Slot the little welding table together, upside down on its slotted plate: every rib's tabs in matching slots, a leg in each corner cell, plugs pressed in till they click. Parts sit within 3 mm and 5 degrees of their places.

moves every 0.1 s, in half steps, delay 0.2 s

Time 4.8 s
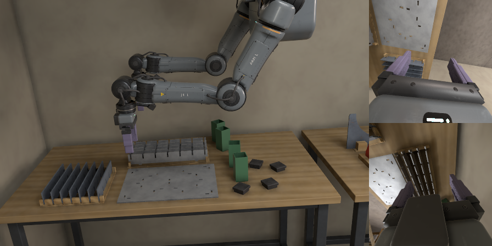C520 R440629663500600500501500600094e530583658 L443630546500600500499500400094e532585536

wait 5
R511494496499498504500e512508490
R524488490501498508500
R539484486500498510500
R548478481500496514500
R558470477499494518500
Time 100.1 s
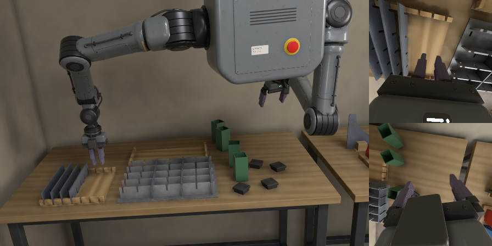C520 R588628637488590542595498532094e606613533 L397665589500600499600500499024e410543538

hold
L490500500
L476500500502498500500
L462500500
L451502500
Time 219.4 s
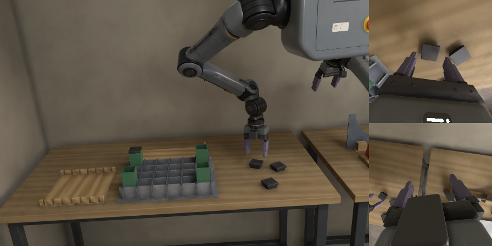C520 R652618651489590542595498530094e668603546 L565674603500600500588500452067e501566589

L500538500500498500500
L500532500
L500520500
L500510502e505500507
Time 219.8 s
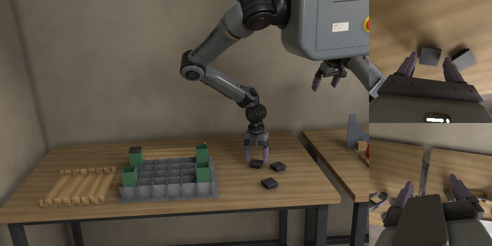C520 R652618651489590542595498530094e668603546 L565682602500600500588500453067e504569588

L500506500
hold
L500500500
hold
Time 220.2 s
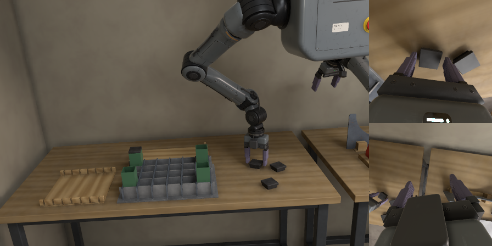C520 R652618651489590542595498530094e668604546 L565684602500600500588500453067e505570589

hold
L500500500500500500460
L500500500500500500460
L500500500500500500460
hold
L500500500500500500460
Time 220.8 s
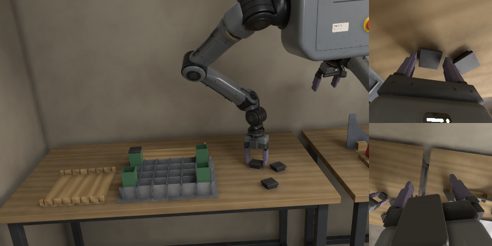C520 R652618651489590542595498530094e668604546 L565684603500600500588500453062e505570589

L500500500500500500490
L500500500500500500490
L500500500500500500490
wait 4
L500486500
L496470499
L483460495
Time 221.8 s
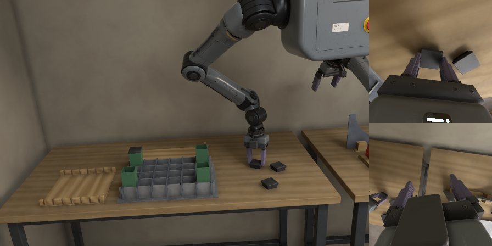C520 R652618651489590542595498530094e668604546 L565684603500600500588500453049e505570589

L465456488500496500500
L444454483500494500500
L429454477500492500500
L417452473500492500500
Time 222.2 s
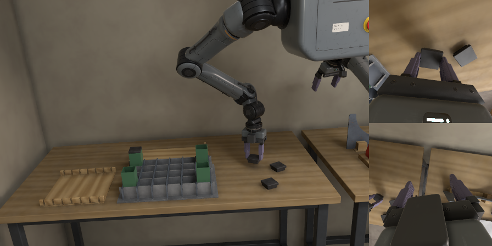C520 R652618651489590542595498530094e668604546 L561676601500600500589500454049e499565587

L413450472500492502500
L413450474500490500500
L413450474500490500500
L413450472498492500500
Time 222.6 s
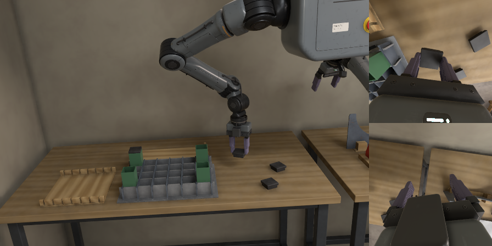C520 R651618651489590542595498530094e668603546 L544665595500600501591501459049e484554575

L413452472500492500500
L407462471500490500500
L403474471500490500500
L401486470500490500500
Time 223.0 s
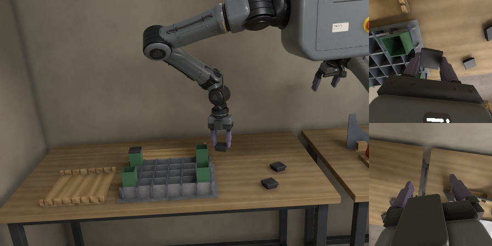C520 R652618651489590542595498530094e668603546 L524654589500600501594500466049e473540556

L402494468500490500500
L402496468500490500500
L399496470500490502500
L400496468500488502500
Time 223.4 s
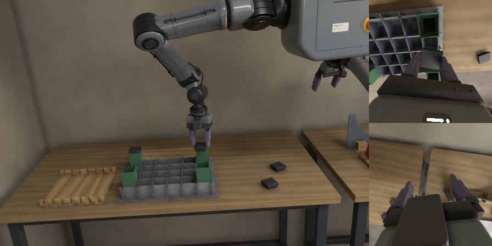C520 R652618651489590542595498530094e668603546 L503650582500600500596500473049e470529538

L400496468500488500500
L400494468500490500500
L400494468500490500500
Re504500501 L400496468500490500500e504492474
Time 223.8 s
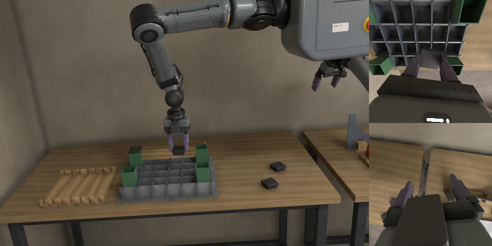C520 R652618651489590542595498530094e668603546 L481649575500600500598500482049e470523527

L399496470500490500500
L401494470500490502500
L404496469500490502500
L411498472500488500500
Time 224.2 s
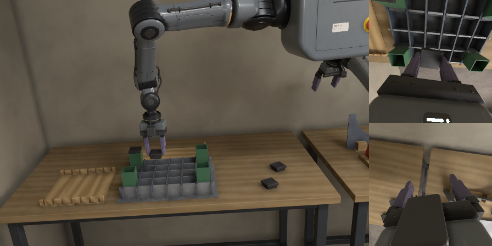C520 R652618651489590542595498530094e668604546 L458648568500600500599500489049e471520522

L423500478500490500500
L442512483500494502500
L463524488
L485524496
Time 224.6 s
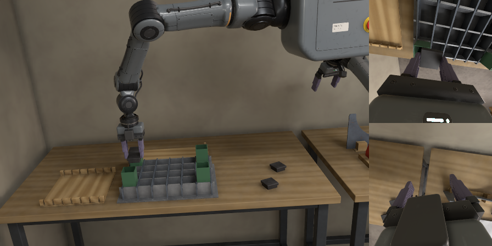C520 R652618651489590542595498530094e668604546 L439648561500600500600500497049e471521524

L496518497
L500510500
L500506500
L498502500
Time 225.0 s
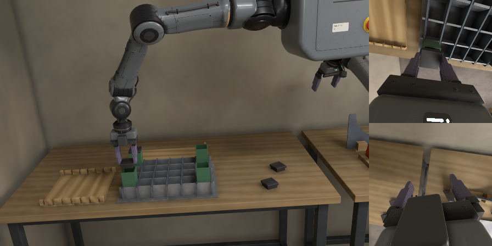C520 R652618651489590542595498530094e668604546 L434652560499600500600501498049e470524528

hold
hold
hold
L500504498500500498500
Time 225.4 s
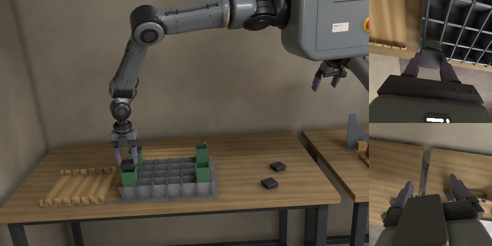C520 R652618651489590542595498530094e668604546 L434653560499600500600501498049e470524528

L501508496
L501510496
L502512498
L500512502
L500512502
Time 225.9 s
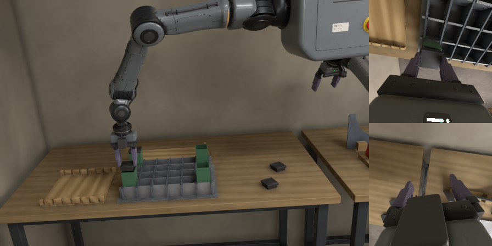C520 R652618651489590542595498530094e668604546 L434655559500600500600500498049e470525529

L500514500
L500518500
L500518500
L500518500
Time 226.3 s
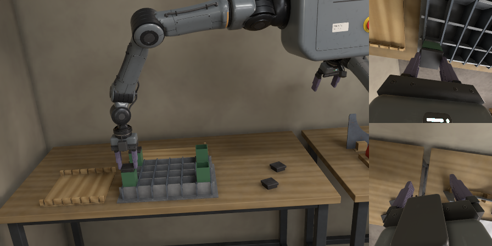C520 R652618651489590542595498530094e668604546 L434658559500600500600500498049e470527531

hold
hold
L502508500
L502500500
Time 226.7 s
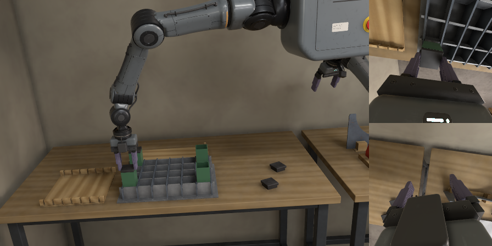C520 R651618651489590542595498530094e668603546 L434658559501600500600499498049e470528532

L500492500
L500488500
L498492502
L498500502
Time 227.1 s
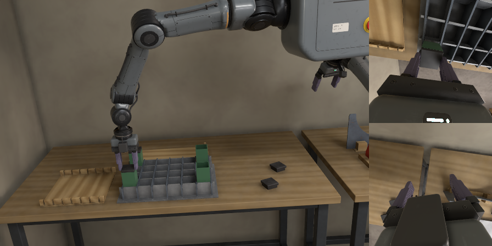C520 R652618651489590542595498530094e668604546 L434658559500600500600500498049e470527531

L500504502
L498502500
L498500500
hold
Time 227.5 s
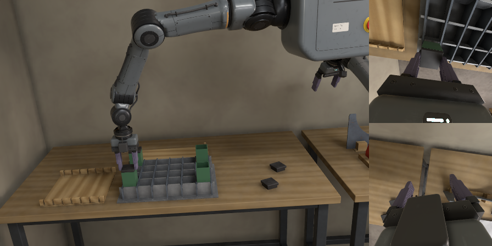C520 R652618651489590542595498530094e668604546 L434658559500600500600500498049e470527532

hold
L498502500500500500518
hold
hold
hold
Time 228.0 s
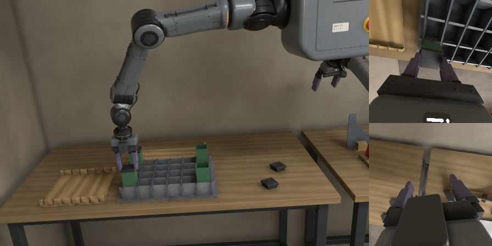C520 R652618651489590542595498530094e668603546 L434658559500600500600500498049e470527532

hold
L500500500
L500492500
L500478500
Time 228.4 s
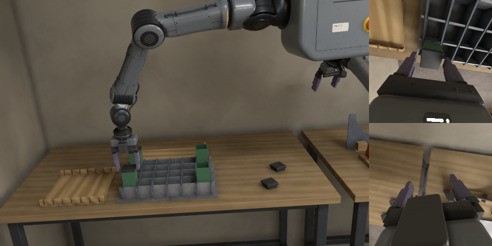C520 R652618651489590542595498530094e668604546 L434658559500600500600500498067e470528532

L502464500
L504450501
L524450500500498500500
L555466501500494500500e507474455
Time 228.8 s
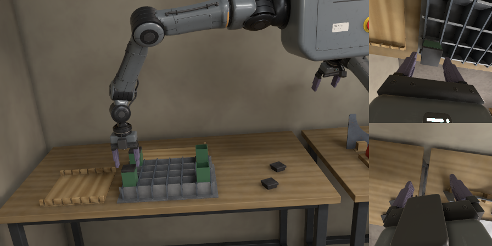C520 R652618651489590542595498530094e668604546 L434654559500600500600500498067e470525529

L583486499500494500500e509482457
L599502499500492500500e508488465
L604510498500492498500
L604512498500492498500
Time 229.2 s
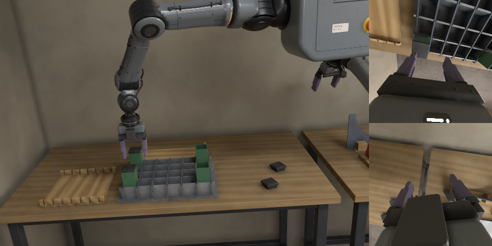C520 R652618651489590542595498530094e668604546 L445646559499600500600501501067e472519519

L604512498500492500500
L604512498500492500500
L604512498500492498500
L604512498500492498500
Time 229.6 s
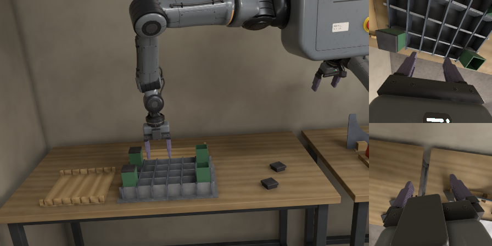C520 R652618651489590542595498530094e668603546 L468648559499600500600501508067e473517516

L604512498500492500500
L603510500500492500500
L604510498500492500500
L604512498500492498500
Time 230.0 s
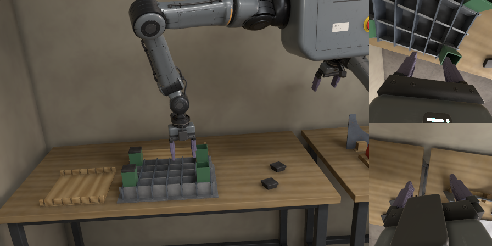C520 R652618651489590542595498530094e668603546 L491651559500600500599500514067e472519520

L603514500500492498500
L601514500500490500500
L601516500500490500500
L602522498500492500500
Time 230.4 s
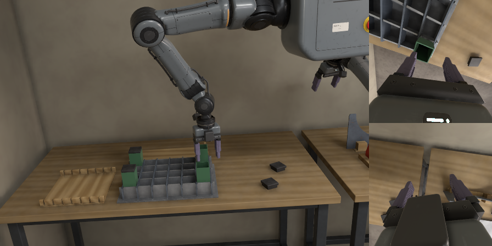C520 R652618651489590542595498530094e668603546 L514654559500600500598500520067e470527530

L602528498500494500500
L599532499500494500500e532586590
L597532499498492500500
L597532499498492500500
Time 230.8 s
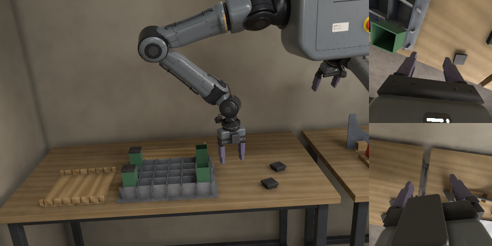C520 R652618651489590542595498530094e668603546 L536658559500600501596500527067e473543547

L593530499500492500500
L583528499500492500500
L567526498500494500500
L551526500
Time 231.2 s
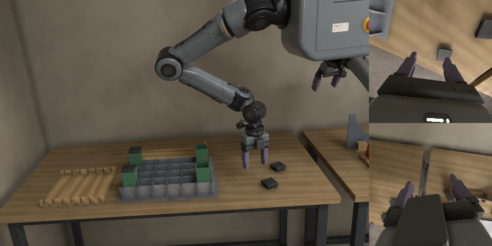C520 R652618651489590542595498530094e668604546 L555665559500600500595500532067e485563564

L533526499500498500500
L512520500
L500514500
hold
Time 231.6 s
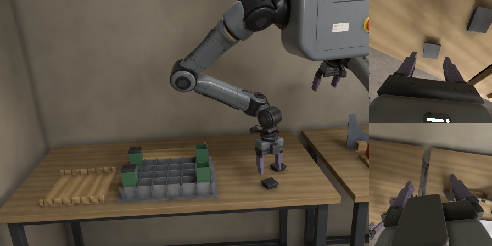C520 R652618651489590542595498530094e668604546 L570672559500600500594500535067e495574569

L500502502
hold
hold
L500500500
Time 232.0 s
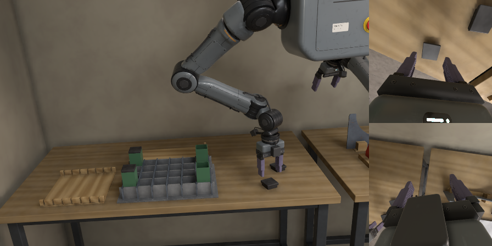C520 R652618651489590542595498530094e668604546 L570673559500600500593500536067e496575569

hold
L500508500
L500520500
L502532500
L502540500
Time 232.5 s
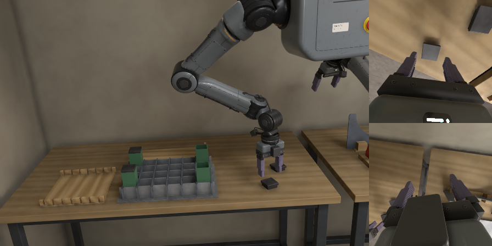C520 R652618651489590542595498530094e668604546 L570674559499600500593500536067e496575569

L500538500
L500526500500500498500
L500514500
L500508500
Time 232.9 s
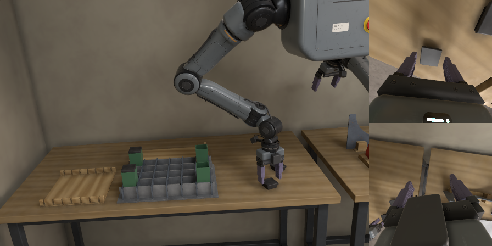C520 R652618651489590542595498530094e668604546 L570682559499600500593501536067e498577570

hold
hold
hold
L498500500500500500460
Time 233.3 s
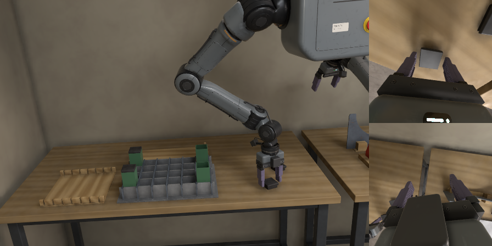C520 R652618651489590542595498530094e668604546 L570684559500600500593500536067e499577570

L500500500500500500460
L500500500500500500460
hold
L500500500500500500460
L500500500500500500490
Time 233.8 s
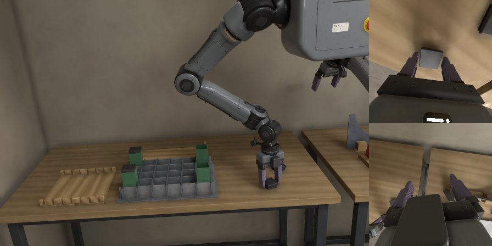C520 R652618651489590542595498530094e668604546 L570684559500600500593500536052e499577570

L500500500500500500490
L500500500500500500490
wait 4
L500486500
L498472502
L484464510500502500500
L471460520500504500500
